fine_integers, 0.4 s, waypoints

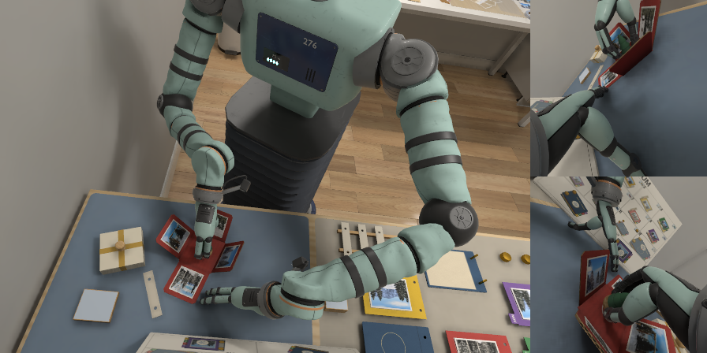R 476 33 825, 20 11 -97, 91 35 23, 22, tips 13 20 104, 18 55 105, 3 55 105. L 532 171 799, -2 5 -100, -38 93 5, 81, tips 13 31 89, 22 -120 82, 4 -129 86. Base. Camera 719 220 1528, -56 -20 -80, -49 86 13
47607,3253,82468,17000,25001,3152,2223,1272,2047,10441,1760,5525,10547,321,5535,10489,53156,17102,79932,6015,-30748,-802,8060,1282,3129,8906,2223,-12002,8177,358,-12858,8557,0,0,0

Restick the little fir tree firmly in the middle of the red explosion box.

47619,3249,82465,17001,24999,3151,3173,1266,1451,10440,1762,6234,10545,319,6229,10486,53153,17104,79930,6015,-30747,-802,8060,1337,3078,8974,2222,-12014,8163,357,-12914,8494,3,2,-2
